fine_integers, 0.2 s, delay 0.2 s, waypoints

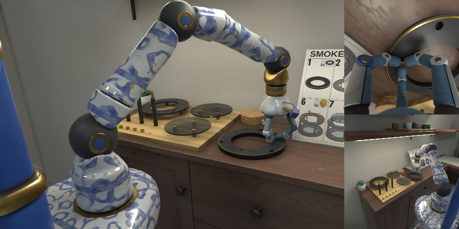R 520 -281 15, 1 0 -100, -34 94 0, 9, tips 0 -10 131, 11 7 131, -11 7 132. Base. Camera -363 -544 431, 76 56 -33, 57 -82 -9
52041,-28108,1542,-5482,30862,32,868,0,-1037,13107,1097,722,13132,-1131,742,13153,0,0,0

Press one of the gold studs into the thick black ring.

52010,-27993,1778,-5247,30963,77,2377,0,1349,10768,-2010,-1185,9258,1977,-1165,9277,59,-47,7
